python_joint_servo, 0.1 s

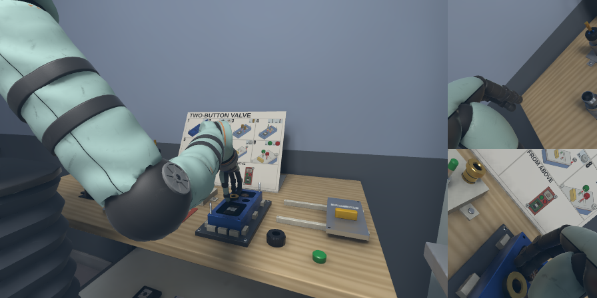R joints 4 35 -8 102 44 -74 36, 443 -346 59, 1 -5 -100, 100 1 1, 41, tips 13 11 104, 18 65 106, 3 64 105. L joints 30 92 -22 121 93 -77 66, 429 361 328, 0 0 -100, -100 0 0, 81, tips 13 10 103, 18 -89 104, 3 -90 105. Torso joints 400. Base. Camera -129 -592 321, 89 41 -21, 41 -91 -3
right.servo_j([0.075, 0.617, -0.148, 1.781, 0.766, -1.284, 0.632])
right.gripper.move(0.041)
right.move_thumb(0.013, 0.011, 0.104)
right.move_index(0.018, 0.065, 0.106)
right.move_middle(0.003, 0.064, 0.105)
left.servo_j([0.529, 1.599, -0.388, 2.119, 1.623, -1.347, 1.156])
left.gripper.move(0.081)
left.move_thumb(0.013, 0.010, 0.103)
left.move_index(0.018, -0.089, 0.104)
left.move_middle(0.003, -0.090, 0.105)
torso.move(0.400)
base.move(0.000, 0.000, 0.000)

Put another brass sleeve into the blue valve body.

right.servo_j([0.078, 0.626, -0.138, 1.806, 0.787, -1.318, 0.647])
right.gripper.move(0.038)
right.move_thumb(0.013, 0.013, 0.104)
right.move_index(0.018, 0.066, 0.106)
right.move_middle(0.003, 0.064, 0.106)
left.servo_j([0.528, 1.600, -0.387, 2.119, 1.623, -1.346, 1.156])
